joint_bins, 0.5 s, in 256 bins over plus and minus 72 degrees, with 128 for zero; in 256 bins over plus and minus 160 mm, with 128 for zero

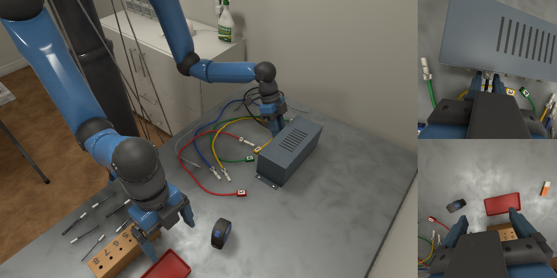R joints 11 31 94 0 -112 -6, 618 -316 988, 22 -4 -98, -7 -100 2, 94. L joints 7 10 96 12 -80 -8, 590 236 851, 45 -14 -88, -5 -99 14, 26. Torso joints 685. Base. Camera 868 -449 1553, -47 52 -71, 77 63 -5

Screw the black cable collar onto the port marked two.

128 128 128 128 128 128 255 158 143 76 216 118 109 71 128 128 128 128
